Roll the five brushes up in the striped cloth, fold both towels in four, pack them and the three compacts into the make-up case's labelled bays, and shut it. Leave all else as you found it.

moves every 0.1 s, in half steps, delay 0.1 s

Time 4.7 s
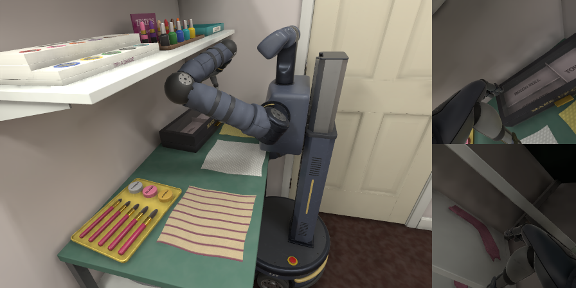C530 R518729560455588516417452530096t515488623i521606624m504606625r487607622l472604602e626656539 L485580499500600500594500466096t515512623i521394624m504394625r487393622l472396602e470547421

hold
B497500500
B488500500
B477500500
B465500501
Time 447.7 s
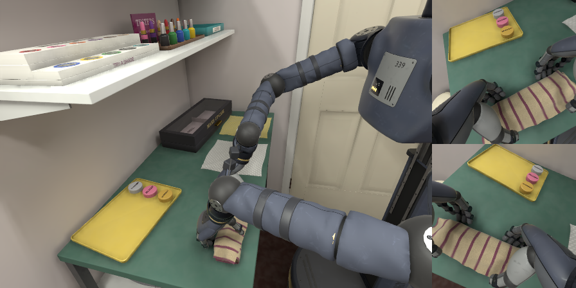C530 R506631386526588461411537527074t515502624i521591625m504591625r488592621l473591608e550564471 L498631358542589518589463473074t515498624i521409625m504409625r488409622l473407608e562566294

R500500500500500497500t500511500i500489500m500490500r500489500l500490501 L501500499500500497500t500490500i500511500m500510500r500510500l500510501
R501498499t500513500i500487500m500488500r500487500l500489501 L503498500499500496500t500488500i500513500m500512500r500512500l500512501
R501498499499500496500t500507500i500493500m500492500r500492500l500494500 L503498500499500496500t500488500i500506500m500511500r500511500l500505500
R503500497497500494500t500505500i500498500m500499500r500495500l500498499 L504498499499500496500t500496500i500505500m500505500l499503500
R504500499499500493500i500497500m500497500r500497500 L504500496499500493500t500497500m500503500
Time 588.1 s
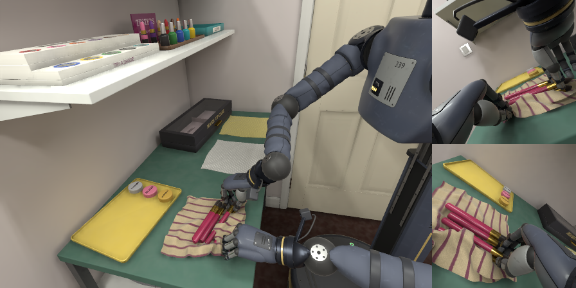C530 R504633384491599505415489552007t516534624i521557626m504557625r488553622l472553609e556577445 L501632350444575534576563485000t515460626i522451625m504451626r487453622l473451609e615596292

Lt503473488i498513494
Lm501508496
hold
hold
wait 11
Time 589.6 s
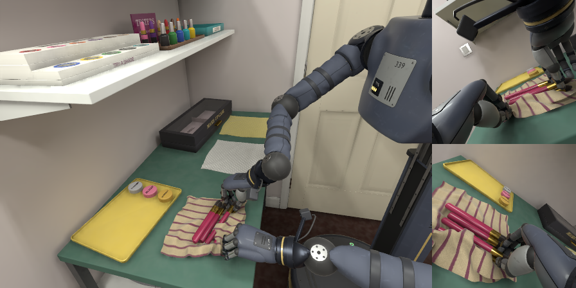C530 R504633384491599505415489552007t516534624i521557626m504557625r488553622l472553609e556577445 L501632350444575534576563485000t514460625i521454624m504452626r487453622l473451609e615596292

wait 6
Rt501522491m500495498
hold
hold
hold
hold
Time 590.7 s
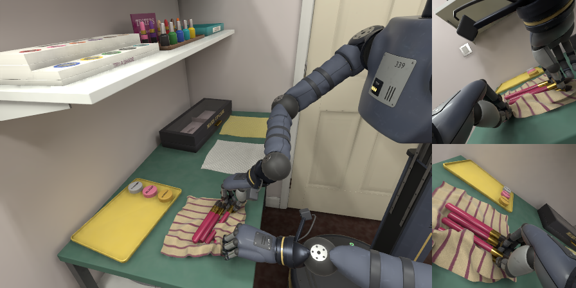C530 R504633384491599505415489552007t516535624i521557626m504557625r488553622l472553609e556577445 L501632350444575534576563485000t514460625i521454624m504452626r487453622l473451609e615596292

hold
R501500501 L500500494
R503500506 L500500489
R504500507 L500502486
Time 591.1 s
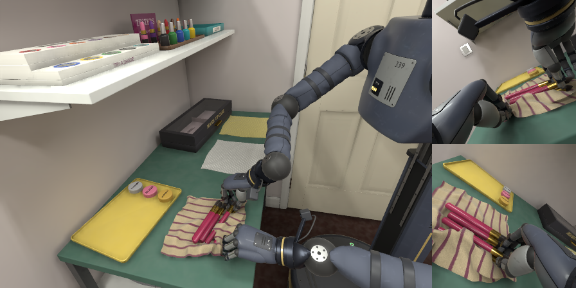C530 R505633384491599505415489552007t516535624i521557626m504557625r488553622l472553609e556577445 L501632349444575534576563485000t514460625i521454624m504452626r487453622l473451609e615596292

R503500506 L501502487
R503500506 L501502487
R504498507 L500502489
R506498511 L500500492
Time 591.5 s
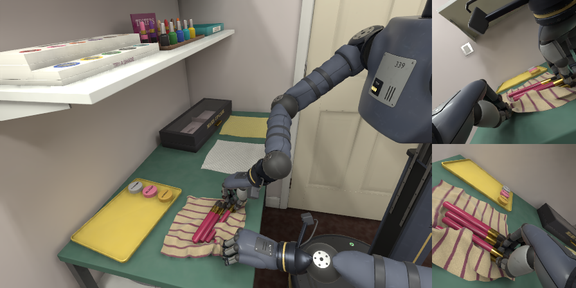C530 R505632386491599505415489552007t516535624i521557626m504557625r488553621l472553609e557578447 L501632346444575534576563485000t514460625i521454624m504452626r487453622l473451609e616595291

R510498516
R510500518 L499500499
R510498518 L500500500
R509498517 L501500499
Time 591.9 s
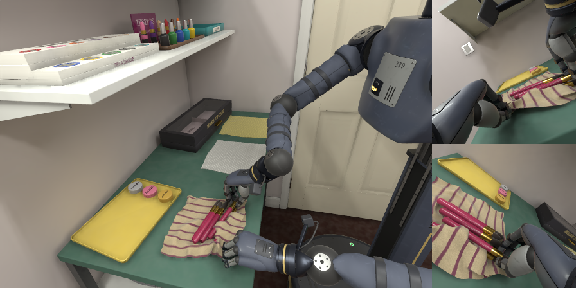C530 R507632389491599505415489552007t516535624i521557626m504557625r488553621l472553609e557578449 L501632345444575534576563485000t514460625i521454624m504452626r487453622l473451609e616595290

R510498516 L500500497
R511498517
R511498517
R510500518e497496520 L501500499
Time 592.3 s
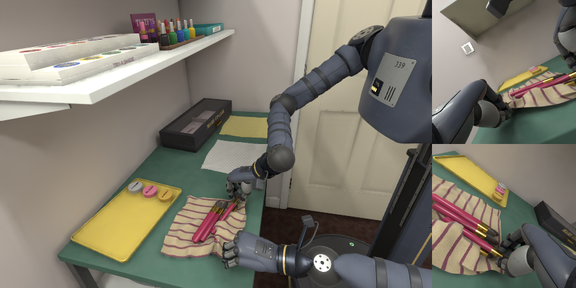C530 R509632392491599505415489552007t516535624i521557626m504557625r488553621l472553609e557579454 L501632345444575534576563485000t514460625i521454624m504452626r487453622l473451609e616595290

R509500517 L500500497
R506498511
hold
hold
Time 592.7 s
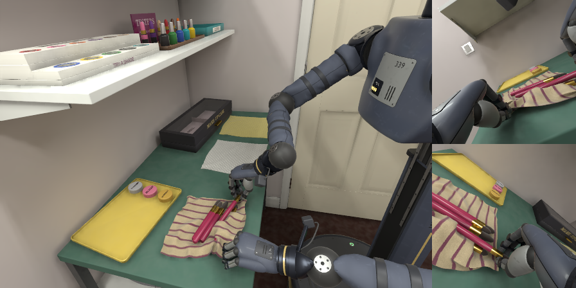C530 R511632395491599505415489552007t516535624i521557626m504557625r488553621l472553609e557579457 L501633344444575534576563485000t514460625i521454624m504452626r487453622l473451609e616595290

hold
hold
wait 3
Rt500521492i499485494r500496498
hold
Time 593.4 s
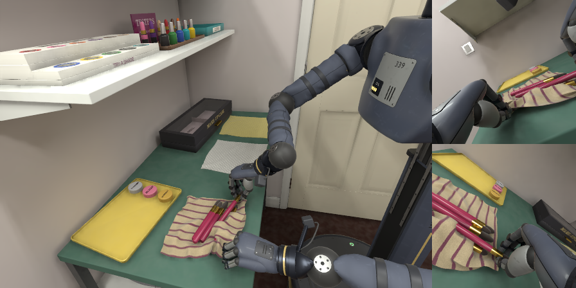C530 R511632395491599505415489552007t516535624i521557626m504557625r488553621l472553609e557579457 L501632344444575534576563485000t514460625i521454624m504452626r487453622l473451609e616595290

hold
hold
hold
hold
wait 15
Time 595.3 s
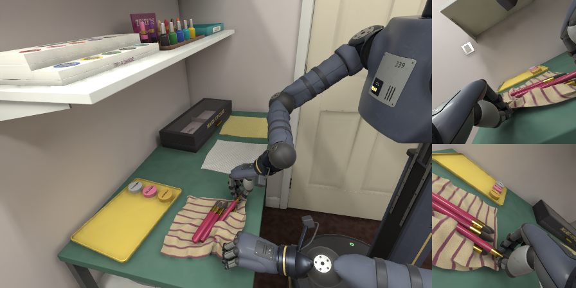C530 R511632395491599505415489552007t516535624i521557626m504557625r487552621l472553609e557579457 L501632344444575534576563485000t514460625i521454624m504452626r487453622l473451609e616595290

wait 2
R506500508
R511498517
R513498521
R513498521
R513498521
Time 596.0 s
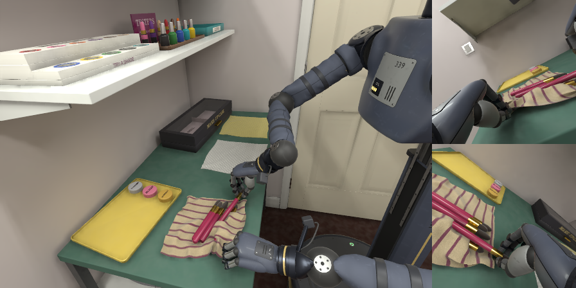C530 R513631398491599505415489552007t516535624i521557626m504557625r487552621l472553609e557580462 L501632344444575534576563485000t514459625i521454624m504452626r487453622l473451609e616595290

R513498521t499521492m501496498r501496498
R513500521
R513498521
R506488517
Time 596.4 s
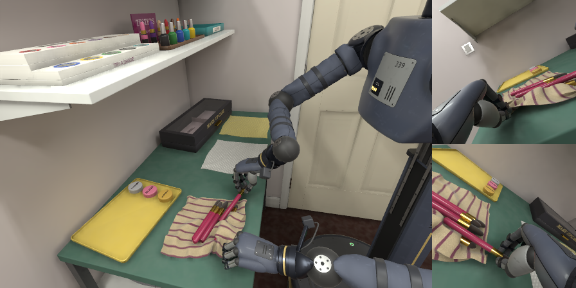C530 R515631402491599505415489552007t515535624i521557626m504557625r487552621l472553609e558580465 L501633344444575534576563485000t514459625i521454624m504452626r487453622l473451609e616595290

R499476513
R494470509
R496472507
R496484504
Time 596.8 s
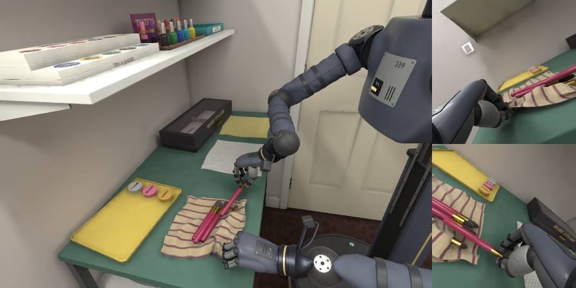C530 R516627405491599505415489552007t515535624i521557626m504557625r487552621l472553609e558579468 L501632344444575534576563485000t514459625i521454624m504452626r487453622l473451609e616595290

R497494503
hold
hold
hold
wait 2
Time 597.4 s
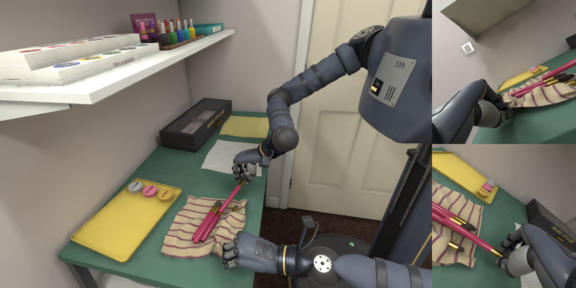C530 R515625406491599506415489552007t515535624i521557626m504557625r487552621l472553609e557578469 L501632344444575534576563485000t514459625i521454624m504452626r487453622l473451609e616595290

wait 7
R486498486499498501500e493490490
R470496470494496503500e489486480
R463494463494494503500
R463494463494494503500
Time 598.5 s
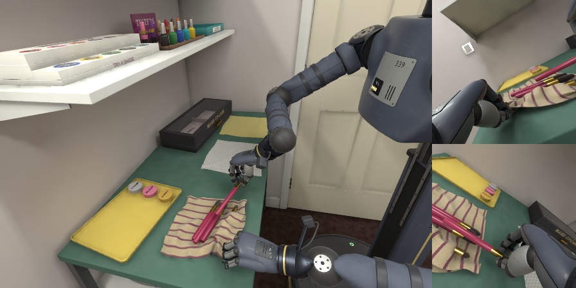C530 R511624402490599503414490551007t515535624i521557626m504557625r487552621l472553609e556577467 L501632344444575534576563485000t514459625i521454624m504452626r487453622l473451609e616594290

R463494463494494503500
R466494466494494503500
R469498469494494503500
R469504472494494503500
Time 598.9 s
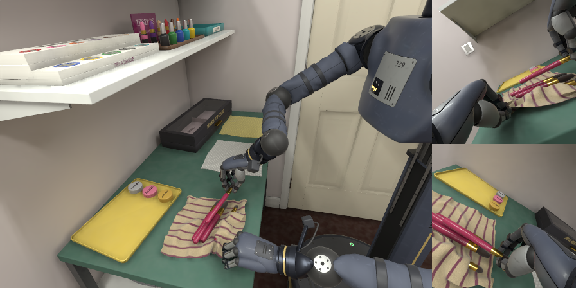C530 R502623393488599499412490547007t515535624i521557626m504557625r487552621l472553609e554575460 L501632344444575534576563485000t514459625i521454624m504452626r487453622l473451609e616595290

R470508473494494503500
R470508476496494504500
R470506476496494504500
R472506478494494503500
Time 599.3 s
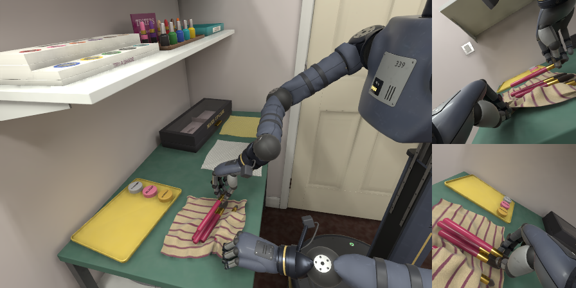C530 R497625388486599495411490544007t515535624i521557626m504557625r487552621l472553609e554574456 L501633344444575534576563485000t514459625i521454624m504452626r487453622l473451609e616595290

R482504485
hold
hold
hold
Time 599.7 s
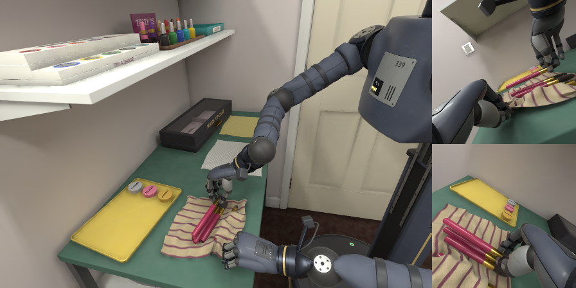C530 R493626386486599493410490542007t515535624i521557626m504557625r487552621l472553609e554574453 L501633344444575534576563485000t514459625i521454624m504452626r487453622l473451609e616594290

hold
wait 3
Ri499484493m500497499
hold
hold
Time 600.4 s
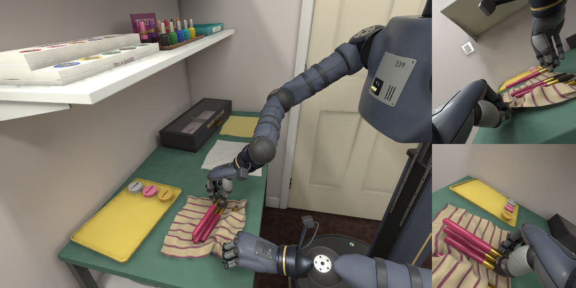C530 R493626386486599493410490542007t515534624i521556626m504557625r487552621l472553609e554574454 L501632344444575534576563485000t514459625i521454624m504452626r487453622l473451609e616594290

hold
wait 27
R496504501
R493510501500498500500
R492514503e497498500
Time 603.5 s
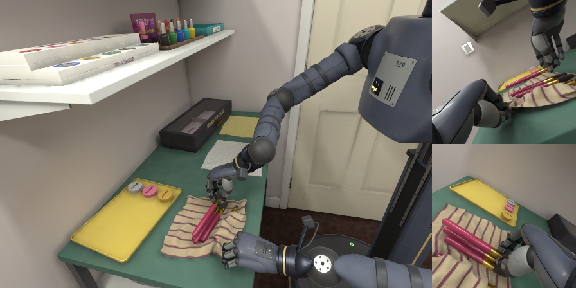C530 R493626386486599493410490542007t515534624i521556626m504557625r487552621l472553609e554574453 L501632344444575534576563485000t514459625i521454624m504452626r487453622l473451609e616594290

R493514504
R494510503
R499508501
R500508500
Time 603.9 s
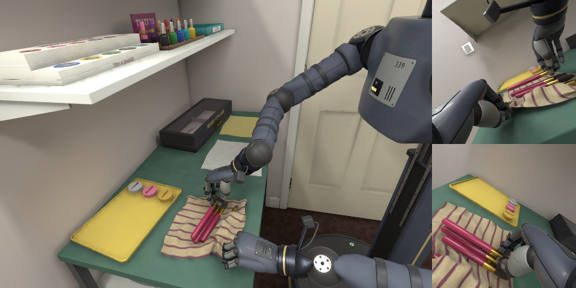C530 R491629386486599493409490541007t515534624i521556626m504557625r487552621l472553609e554574453 L501633344444575534576563485000t514459625i521454624m504452626r487453622l473451609e616595290

R500508500
R500506500
R500506500
hold
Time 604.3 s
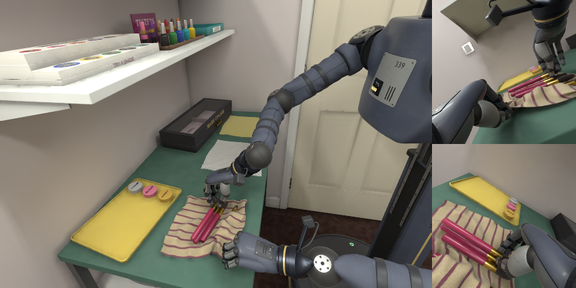C530 R491630386486599493409490541007t515534624i521556626m504557625r487552621l472553609e554575453 L501632344444575534576563485000t514459625i521454624m504452626r487453622l473451609e616595290

hold
hold
Rt500517494i499488495r501497499
Rt500507498i500495498m500499499r500499500
Rt500499500i500501500m500501500r500501500l500501500
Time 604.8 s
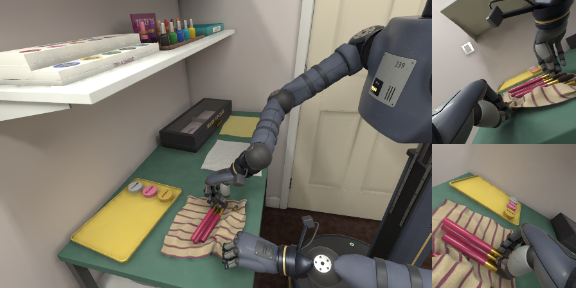C530 R491631386486599493409490541008t515534624i521557626m504557625r488552621l472553609e554575453 L501632344444575534576563485000t514459625i521454624m504452626r487453622l473451609e616595290

Rt500498500i500502500m500502500r500502500l500502500
Rt500497500i500503500m500504500r500504500l500504500
Rt500496500i500504500m500505500r500504500l500505500
Rt500494500i500508500m500507500r500508500l500512500
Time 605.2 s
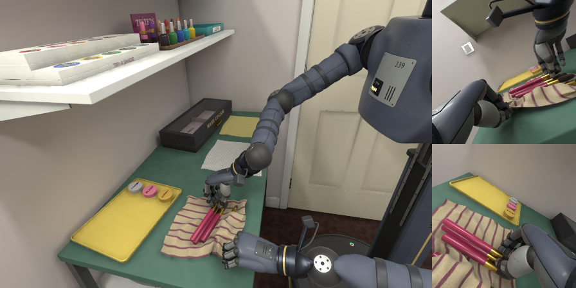C530 R491631386486599493409490541013t515531624i521559626m504560625r487555621l472556609e554575453 L501632344444575534576563485000t514459625i521454624m504452626r487453622l473451609e616595290

Rt500496500r500509500
Rt500498500r500509500l500509500
hold
Rm500501500
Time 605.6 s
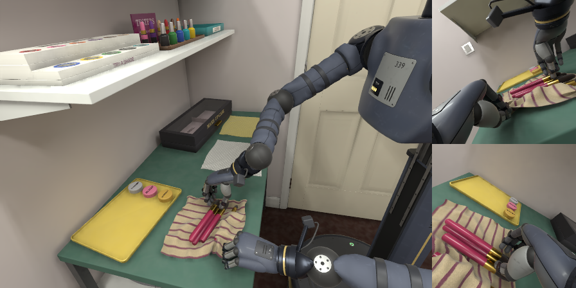C530 R491631386486599493409490541024t515527624i521567626m504566625r487565621l472567610e554575453 L501633344444575534576563485000t514459625i521454624m504452626r487453622l473451609e616595290

hold
Ri500499500
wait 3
R500490500501500499500
R500482500
R501476499501500499500
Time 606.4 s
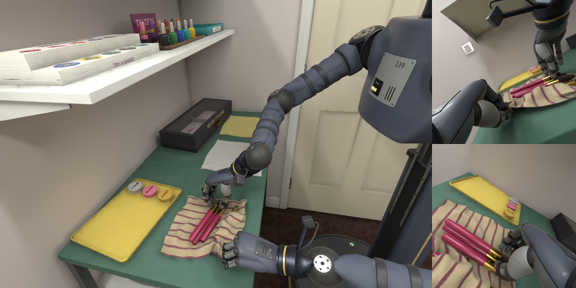C530 R491630386486599493409490541024t515527624i521566626m504567625r487567621l472568610e554574453 L501632344444575534576563485000t514459625i521454624m504452626r487453622l473451609e616595290

R503478500501500496500
R514486500503500494500
R527496498503502494500
R535500498504502493500
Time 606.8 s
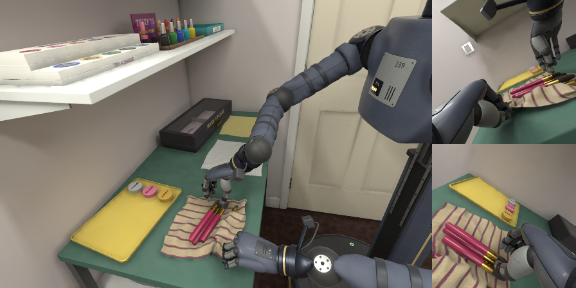C530 R493626386489599494409492541024t515527624i521566626m504567625r487567621l472568610e553573453 L501633344444575534576563485000t514459625i521454624m504452626r487453622l473451609e616595290

R535500498504502493500e500500497
R534500497504504493500e500498497
R533500496504504493500
R527506496504502493500
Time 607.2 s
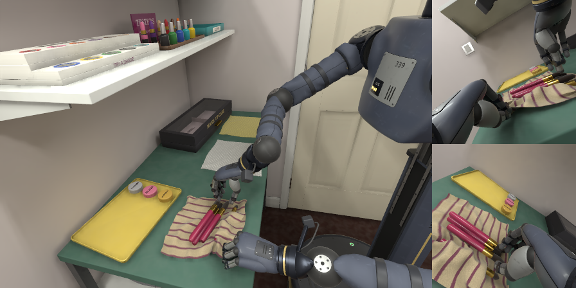C530 R500626386493600497410495543024t515527624i521566626m504567625r487567621l472568610e554574453 L501632344444575534576563485000t514459625i521454624m504452626r487453622l473451609e616595290

R520512494503502494500
R516516496503502494500
R514516494503502497500
R508510497501502499500
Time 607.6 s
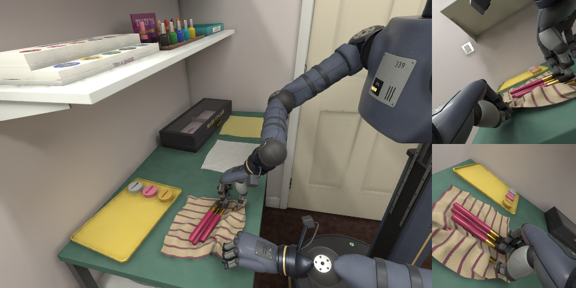C530 R505628385498600500410498544024t515527624i521566626m504567625r487567621l472568610e555575451 L501632344444575534576563485000t514459625i521454624m504452626r487453622l473451609e616595290

hold
R500500500
hold
hold
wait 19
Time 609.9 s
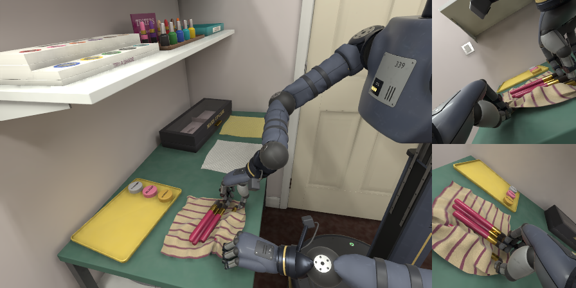C530 R506630384498600500411498545024t515527624i521566626m504567625r487567621l472568610e555576450 L501632344444575534576563485000t514459625i521454624m504452626r487453622l473451609e616595290

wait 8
R500506500501502501500t500501500i500498500r500498501l500498500
R500514500501504501500t500506499i500495499m500499500
R503516500501504501500t500503500i500498500m500497500r500498500
R501516501501504501500t500505499i500497499m500498500
R500514500t499500500i500501500m500498500
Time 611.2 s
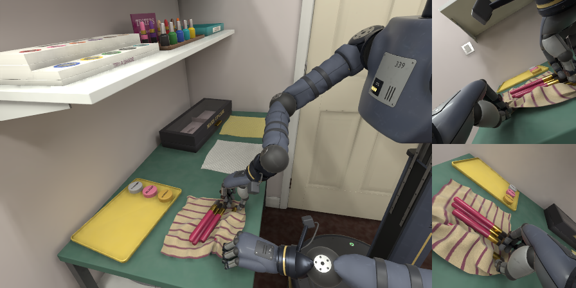C530 R506632384497600501412497547019t515530624i521562625m504566625r487565622l472567610e556577448 L501633344444575534576563485000t514459625i521454624m504452626r487453622l473451609e616595290

R500512500i500501500
R500510500
R503510500
R501508501
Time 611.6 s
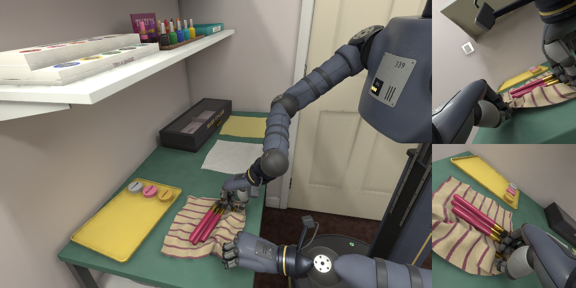C530 R506634384497600502412497548017t515531624i521563625m504563625r487564621l472566610e557578448 L501632344444575534576563485000t514459625i521454624m504452626r487453622l473451609e616595290

Rm500502501
hold
hold
Rt500501500i500497500m500500501r500498500l501496500
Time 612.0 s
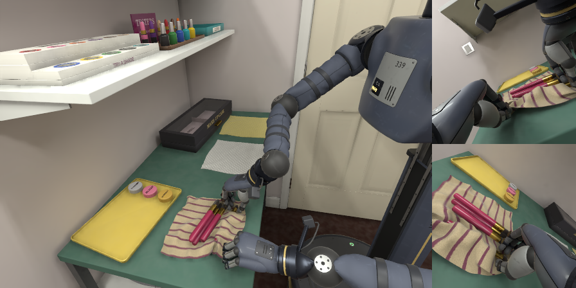C530 R506635384497600502412496548017t515531624i521564625m504562625r487564621l472566610e557578447 L501632344444575534576563485000t514459625i521454624m504452626r487453622l473451609e616595290

Rt500504500i500495500m500497501r500496500l501494500
Ri500495500m500496501r500496500l500494500
Rt500504500i500494500m500496500r500495500l500494500
Rt500503500i500494500m500496500r500495500l500494500
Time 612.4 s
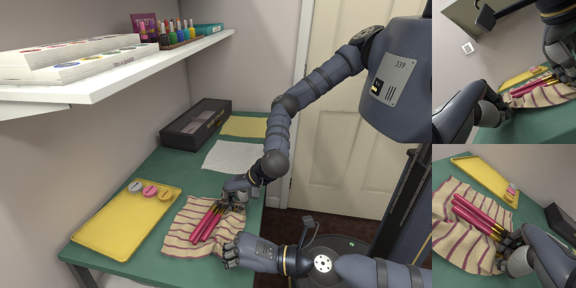C530 R506635384496600502412496548010t515534624i521559626m504558625r487561621l472561610e557578447 L501632344444575534576563485000t514459625i521454624m504452626r487453622l473451609e616595290

Rt500499500i500494499m500501500l500494500
Rt501506498m500499500r500493500
Rt501508498i500495498m500499500r500494500l500497500
hold
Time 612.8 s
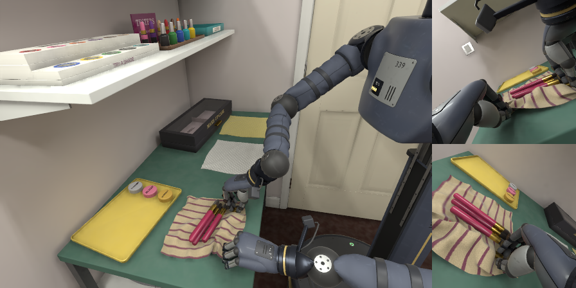C530 R506635384497600502412496548007t515533624i521555626m504556624r487556621l472555610e557578447 L501632344444575534576563485000t514459625i521454624m504452626r487453622l473451609e616595290

hold
hold
Rr500499500l500499500
Rt501507498
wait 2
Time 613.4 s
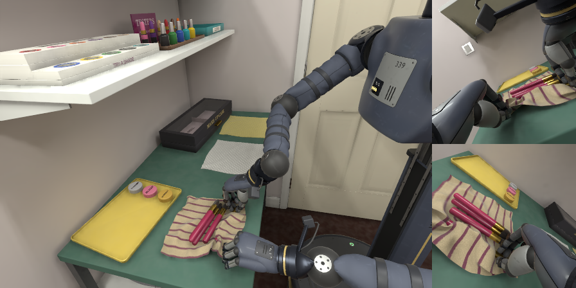C530 R506635384497600502412497548005t515536624i522555626m504556625r487550621l472552610e557578448 L501632344444575534576563485000t514459625i521454624m504452626r487453622l473451609e616595290

hold
R500502500
R499498501
R500498503
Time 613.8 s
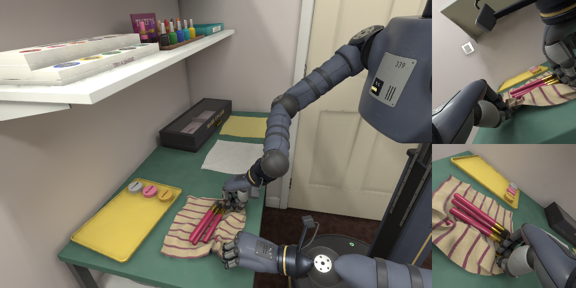C530 R507635384497600502412497548005t515536624i522556626m504556625r487550621l472552610e557578447 L501632344444575534576563485000t514459625i521454624m504452626r487453622l473451609e616595290

R503500506
R506500508
R506500511
R506500514
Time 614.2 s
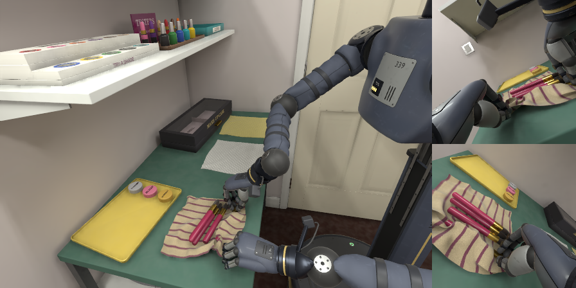C530 R507634385497600502412497548003t515537624i522555625m504556625r487550621l472552610e557578449 L501632344444575534576563485000t514459625i521454624m504452626r487453622l473451609e616595290

R507502516i499496499
R509502517
R510502518t500504499m500498500
R510502518e497498520
